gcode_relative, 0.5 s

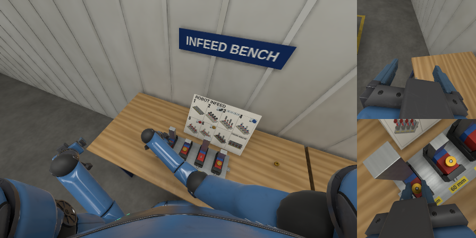R 500 47 87, 28 -41 -87, -82 -57 0, 27. L 392 507 265, 58 55 -60, 71 -70 5, 94. Base. Camera 104 -2 851, 61 -2 -79, -3 -100 0

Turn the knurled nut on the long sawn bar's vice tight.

T1 G91 G1 X0.0 Y0.2 Z0.3 A-0.6 B-0.1 C-34.3 S41.6
